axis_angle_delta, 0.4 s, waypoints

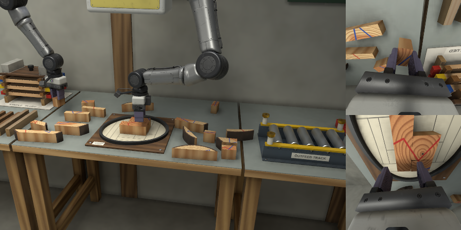R -32 -30 897, -1 0 -100, 99 13 -1, 60. L 104 425 908, 0 0 -100, 29 96 0, 28. Base. Camera -1248 -352 1454, 91 13 -40, 15 -99 2

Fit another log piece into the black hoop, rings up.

right position: 0.4 -11.6 0.3; rotation: -0.01 -0.01 1.00 27.6; gripper: 6.4
left position: -1.7 -8.2 1.6; rotation: 0.01 -0.02 1.00 3.7; gripper: 1.8
base: 0.0 0.0 0.0
